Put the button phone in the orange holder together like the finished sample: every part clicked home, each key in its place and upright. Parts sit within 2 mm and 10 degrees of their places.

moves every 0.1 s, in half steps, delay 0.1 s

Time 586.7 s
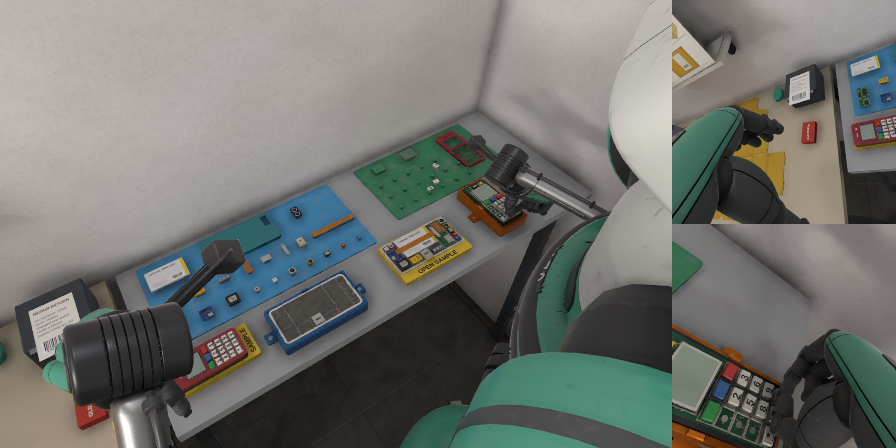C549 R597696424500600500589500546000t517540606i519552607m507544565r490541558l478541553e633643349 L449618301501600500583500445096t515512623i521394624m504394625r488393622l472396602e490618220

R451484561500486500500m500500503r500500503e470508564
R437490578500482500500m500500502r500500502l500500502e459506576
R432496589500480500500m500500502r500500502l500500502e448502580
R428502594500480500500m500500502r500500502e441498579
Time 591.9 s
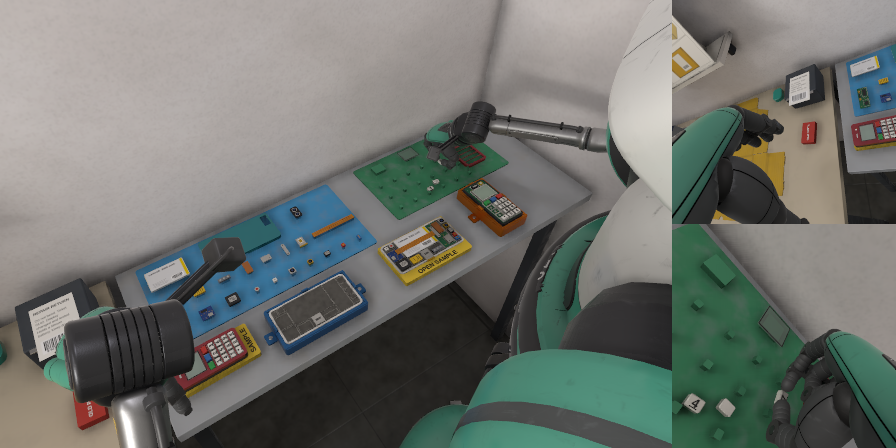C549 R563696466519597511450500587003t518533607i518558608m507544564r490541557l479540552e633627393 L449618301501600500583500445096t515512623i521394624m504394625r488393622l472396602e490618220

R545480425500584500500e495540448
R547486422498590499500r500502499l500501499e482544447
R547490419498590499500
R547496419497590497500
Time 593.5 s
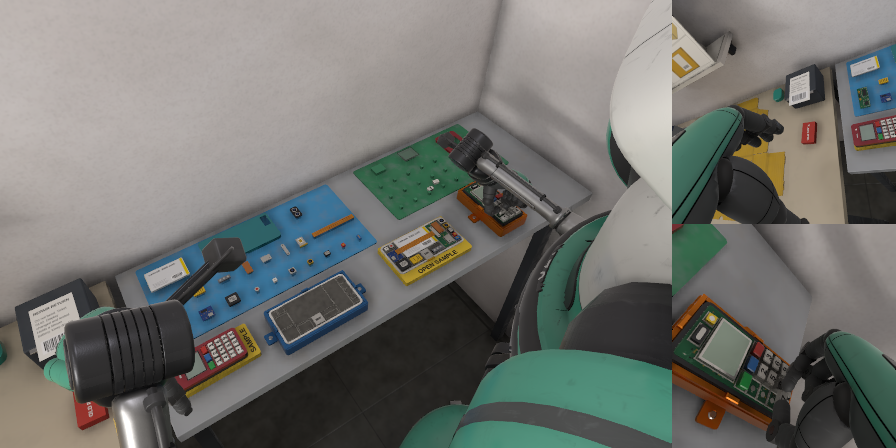C549 R588694422511597480589500545003t518533607i518558608m507545563r490543556l478542551e613649354 L449618301500600500583500445096t515512623i521394624m504394625r488393622l472396602e490618220

R497504500
R500506500500498500500
R500506500i501496498
Rt500502499i500498499
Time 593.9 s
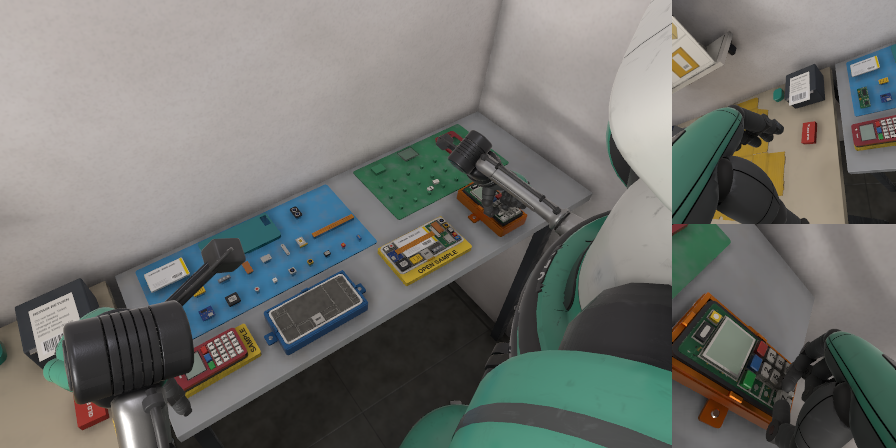C549 R588695422511597480589500546003t518533607i518558608m507545563r490543556l478542551e614649354 L449618301501600500583500445096t515512623i521394624m504394625r488393622l472396602e490618220

Rt500499500i500501500
Rt500498500
Ri500502500
Rt500499500
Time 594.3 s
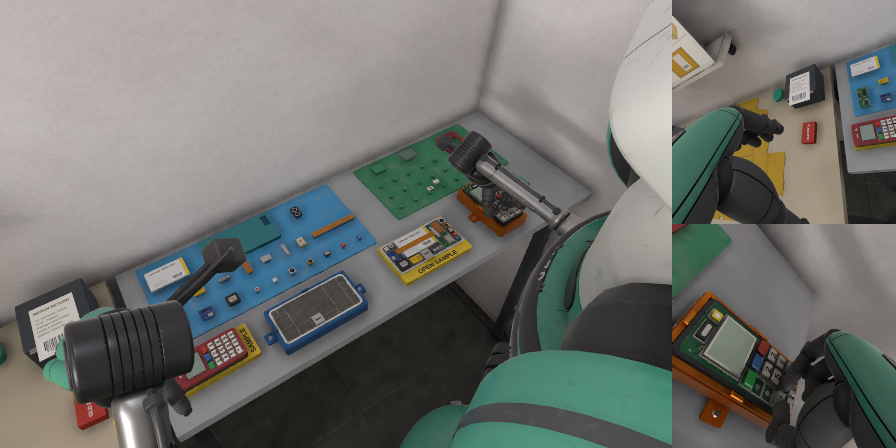C549 R588695422511597480589500546005t518532607i518558608m507545563r490543556l478542551e613649354 L449618301501600500583500445096t515512623i521394624m504394625r488393622l472396602e490618220

Rt500501500
R500496500t500501500
R500494500t500502500i500498500m499498512r500497510l501497509
R501494498509500505500t500505500i500495500
R504498495522500511500r500498509
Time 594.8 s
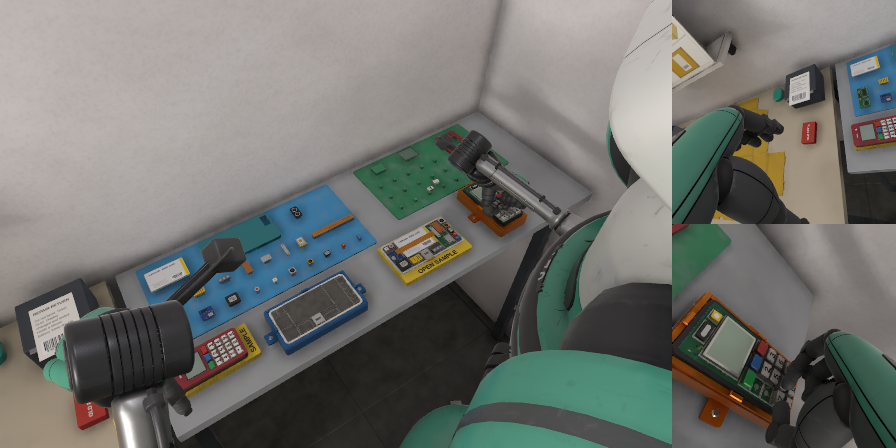C549 R588695422511597480589500546004t518532607i518560608m507544565r490542557l478541552e613649354 L449618301501600500583500445096t515512623i521394624m504394625r488393622l472396602e490618220

R505500494528500514500t500504500i501495500m500501503
R504500495525500514500i501495500
R501506496516500509500t500502500
R501512498t500502500
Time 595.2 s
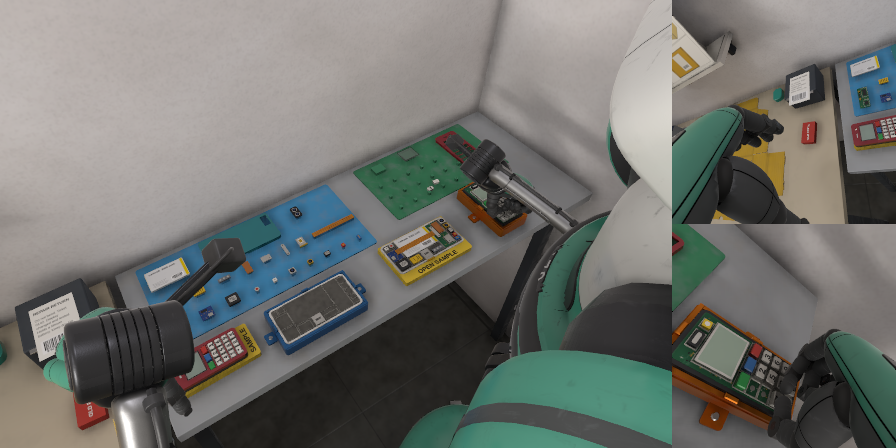C549 R588695422501600498589500546000t518538607i519553608m506543574r490540566l479539560e619648344 L449618301501600500583500445096t515512623i521394624m504394625r488393622l472396602e490618220

R500518500502508501500t500504500
R501522498500516500500t500504500
R501530498498512499500
R501534498t500503501
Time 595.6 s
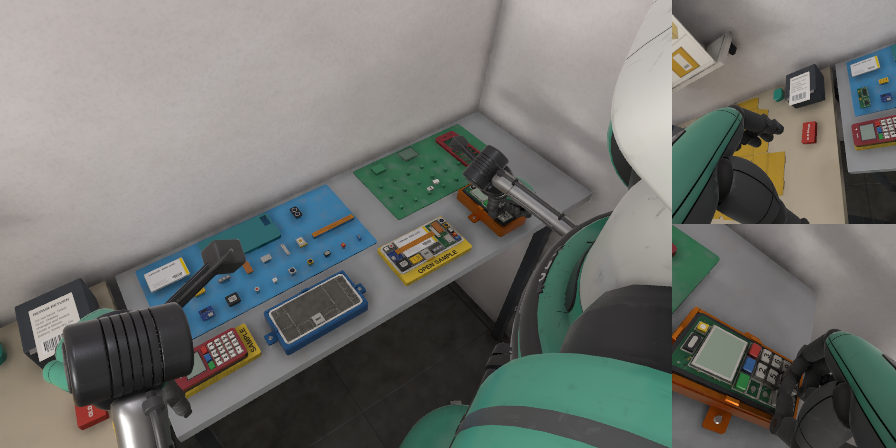C549 R588696422500600501592499540000t517540605i520552606m506543574r490540566l479539560e617649344 L449618300501600500583500445096t515512623i521394624m504394625r488393622l472396602e490618220

R501534498t501499500i500500501
Rt501502500i500497500m500500498r500500498l500501498
Rt501503500i500496500m500500497r500500497l501500497
Rm500500497
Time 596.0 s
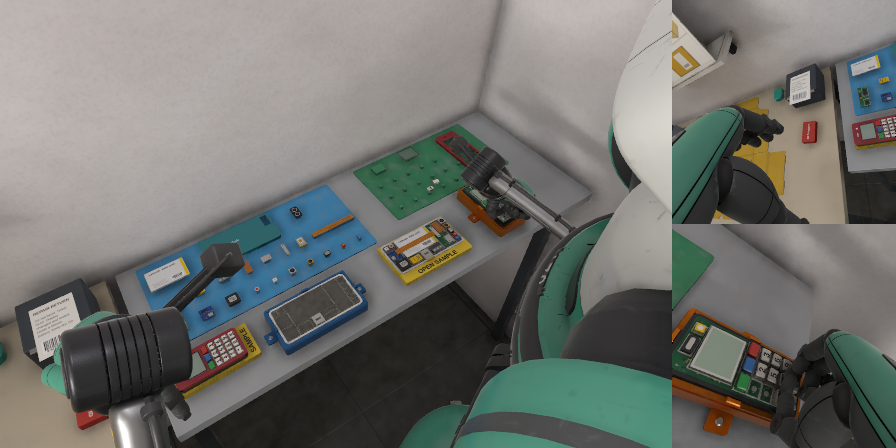C549 R588697422500600502592499539000t517540603i520551605m506544573r490540565l479539559e616649344 L449618300501600500583500445096t515512623i521394624m504394625r488393622l472396602e490618220

R501528498i500497501m500500498r500500498l501500498
R501510498t501502501i500499502l500501500
R500490500t501498502i499504503m500500501r500500501l500500501e502500507
R487480515t500491502i498512502m500500502r500500502l500500502e490504523
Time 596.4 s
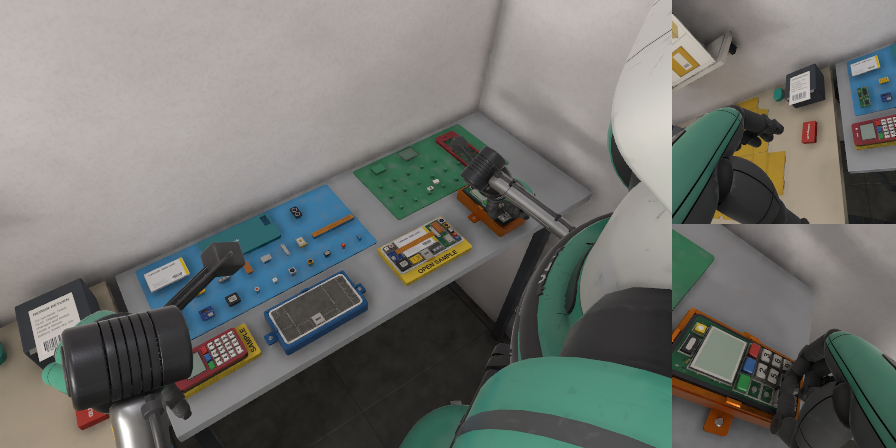C549 R588696422500600501592499540000t517540605i520551606m506544571r490540563l479540557e617649344 L449618301501600500583500445096t515512623i521394624m504394625r488393622l472396602e490618220

R467478535t500491501e473506543
R447484554t500493501m500500502r500500502l500500502e452506564
R434492572
R424500583500498500500
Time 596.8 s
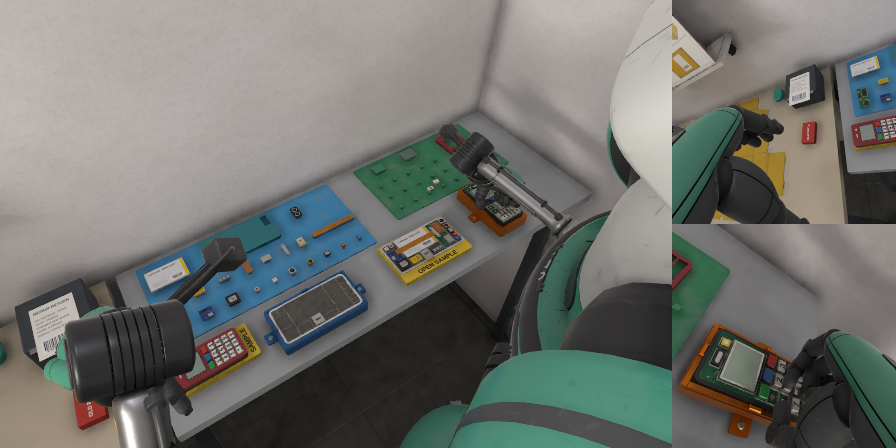C549 R582693429501600500592499540007t517532606i518563607m506544573r490540565l479539559e611650352 L449618301500600500583500445096t515512623i521394624m504394625r488393622l472396602e490618220

R421508587t500499500
R428514578
R440518565502498501500
R458524545
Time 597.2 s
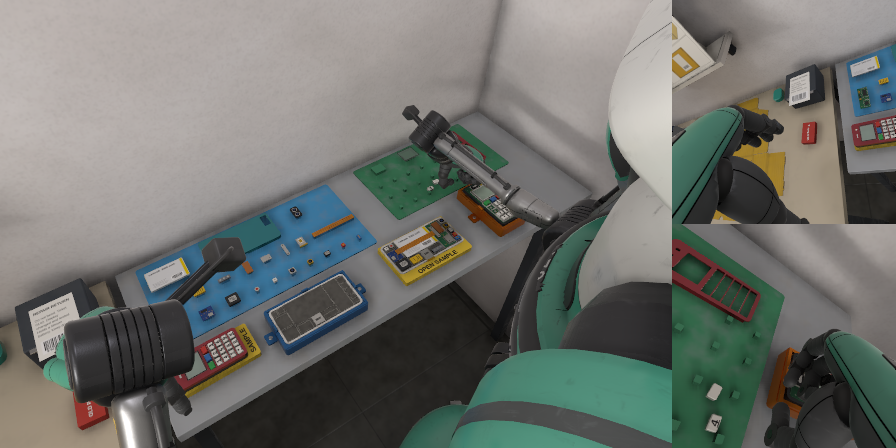C549 R566695447501600499592499540008t517530606i518563607m506544574r490540566l479539560e594648369 L449618301500600500583500445096t515512623i521394624m504394625r488393622l472396602e490618220

R475526529
R489518512
hold
hold
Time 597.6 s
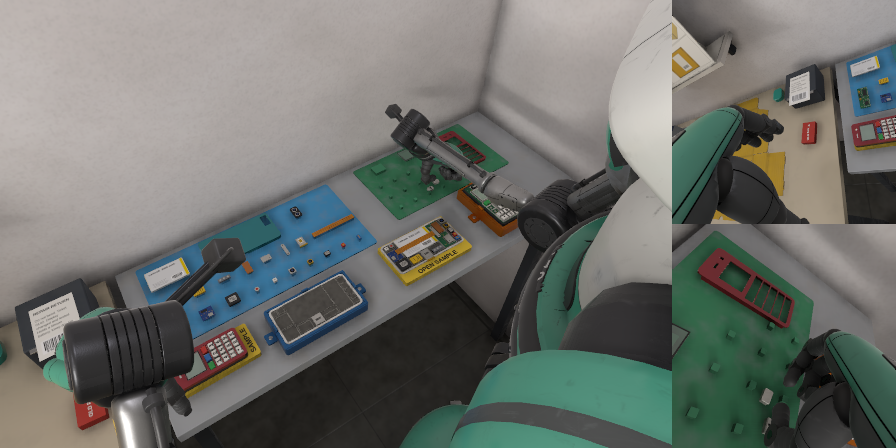C549 R559700454501600500591500541008t517530606i518563607m506544574r490540566l479539560e587645375 L449618301501600500583500445096t515512623i521394624m504394625r488393622l472396602e490618220

R498512506500498500500
R494524513
R495522512
R499516504
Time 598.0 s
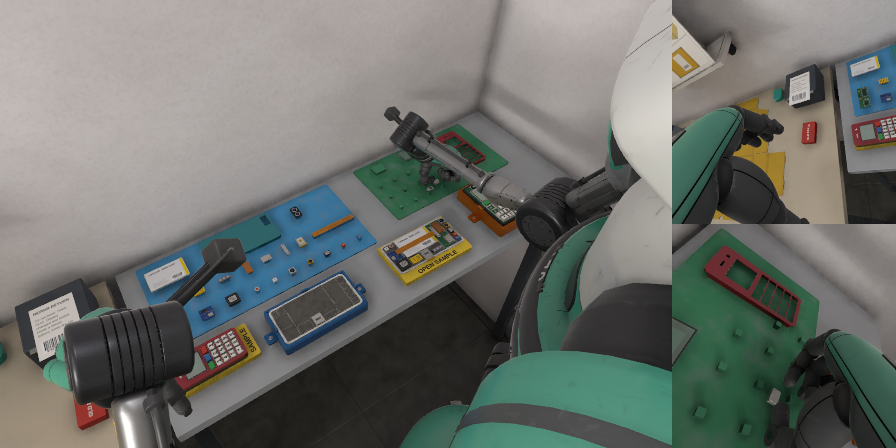C549 R559702455501600500591500542008t517530606i518563607m506544574r490540566l479539560e586644376 L449618301501600500583500445096t515512623i521394624m504394625r488393622l472396602e490618220

R500508500
hold
hold
Rt500505500i500495500
